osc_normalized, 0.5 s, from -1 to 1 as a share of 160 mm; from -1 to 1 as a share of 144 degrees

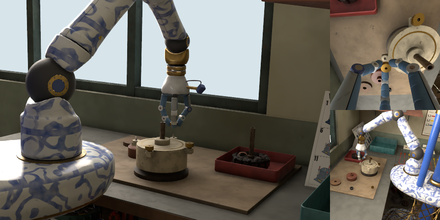R 526 126 151, 0 0 -100, -98 19 0, 18, tips 0 -15 146, 16 9 147, -15 9 147. Base. Camera -406 -1039 473, 60 78 -19, 80 -60 3

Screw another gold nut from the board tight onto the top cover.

[0.009, 0.003, -0.059, 0.000, 0.000, 0.000, 0.95, 0.000, 0.000, 0.000, 0.000, 0.000, 0.000, 0.000, 0.000, 0.000, 0.000, 0.000, 0.000]
